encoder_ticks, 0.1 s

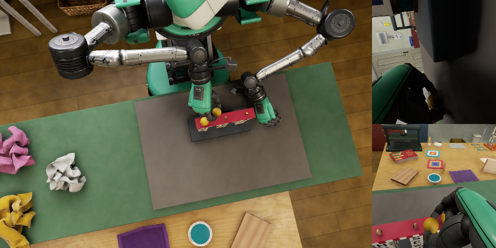R joints 147 34 -98 126 -99 81 -47, 468 9 1038, 25 44 -86, 87 -49 0, 13, tips 15 27 124, 15 66 125, 7 45 63, -10 43 56, -22 42 51. L joints 111 59 -116 134 -163 95 -133, 507 275 820, 25 77 -58, -95 30 -1, 11, tips 15 -29 124, 15 -65 125, 7 -44 67, -10 -42 59, -21 -41 54. Torso joints 141. Base. Camera 602 -119 1865, -13 3 -99, 19 98 0
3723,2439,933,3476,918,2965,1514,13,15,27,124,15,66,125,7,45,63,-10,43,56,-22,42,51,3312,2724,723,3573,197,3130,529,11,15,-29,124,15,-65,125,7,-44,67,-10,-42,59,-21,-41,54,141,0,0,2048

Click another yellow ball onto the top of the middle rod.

3716,2416,931,3455,912,2962,1517,0,15,37,122,16,57,122,7,45,63,-10,43,56,-21,42,51,3312,2724,723,3573,197,3129,529,12,15,-28,124,15,-66,125,6,-45,67,-10,-42,59,-22,-41,54,141,0,0,2048
